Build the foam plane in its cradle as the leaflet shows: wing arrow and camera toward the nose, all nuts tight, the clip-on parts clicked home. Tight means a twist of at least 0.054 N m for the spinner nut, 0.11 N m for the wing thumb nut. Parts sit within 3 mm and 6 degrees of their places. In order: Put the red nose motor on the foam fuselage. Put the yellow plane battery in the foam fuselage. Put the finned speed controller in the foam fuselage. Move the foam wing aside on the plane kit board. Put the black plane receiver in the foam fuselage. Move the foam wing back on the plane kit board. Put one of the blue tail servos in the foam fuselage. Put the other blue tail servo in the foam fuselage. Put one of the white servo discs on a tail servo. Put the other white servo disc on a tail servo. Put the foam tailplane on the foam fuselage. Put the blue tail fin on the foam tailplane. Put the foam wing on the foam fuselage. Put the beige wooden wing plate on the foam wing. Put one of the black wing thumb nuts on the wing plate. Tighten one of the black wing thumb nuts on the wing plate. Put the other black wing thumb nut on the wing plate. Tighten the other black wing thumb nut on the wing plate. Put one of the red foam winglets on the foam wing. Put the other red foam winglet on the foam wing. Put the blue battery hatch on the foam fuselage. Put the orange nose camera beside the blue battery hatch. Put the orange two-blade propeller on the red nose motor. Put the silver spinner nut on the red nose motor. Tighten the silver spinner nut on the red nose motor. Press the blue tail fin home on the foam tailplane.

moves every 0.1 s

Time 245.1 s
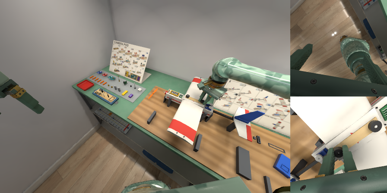C546 R580609341500600500457500590018e622547282 L402562292501600500599499514110e362524234 E492546

R501501499500557500500
R501501499499556500500
R501501499499557501500
R501501499500557501500
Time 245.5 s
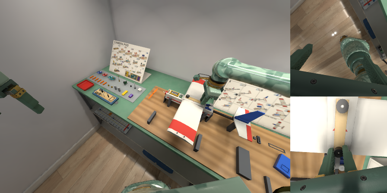C546 R580609341500600500537500593018e622545282 L402563292501600500599499514110e362524233 E492546

R501501499499556500500
R501501499499556500500
R501501499499557500500
R501501498499557501500
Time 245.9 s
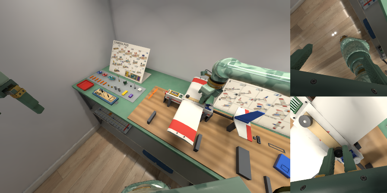C546 R580609341501600501593499536018e621544283 L402563292501600500599499514110e362524234 E492546

R500501498500557501500
R500501498500557500500e499493502
R500501499499556501500
R500501499499557501500
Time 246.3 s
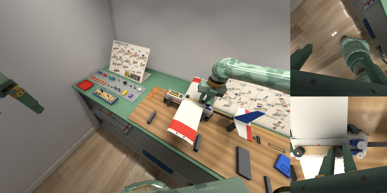C546 R580609341501600500589499455018e621542283 L402562292501600500599499514110e362524234 E492546

R500501499500556500500
R500500499500556500500
R500500499500554501500
R500501499500545501500
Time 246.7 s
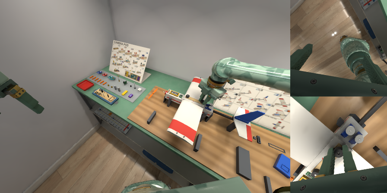C546 R580609341501600500529500404018e621541283 L402562292501600500599499514110e362524233 E492546

R500501499500533500500
R500500499500518500500
hold
hold
